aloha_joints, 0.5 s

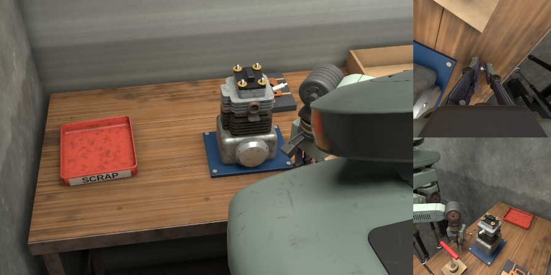R joints 85 107 -82 127 -71 86 -68, 577 -118 24, 0 0 -100, -93 -36 0, 13. Torso joints 605. Base. Camera -133 288 846, 73 -19 -66, -26 -97 -2
[1.484, 1.875, -1.432, 2.221, -1.245, 1.494, -1.195, 0.11, 0.605, 0.000, 0.000, 0.000]

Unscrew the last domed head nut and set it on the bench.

[1.483, 1.872, -1.438, 2.224, -1.252, 1.490, -1.193, 0.22, 0.605, 0.000, 0.000, 0.000]
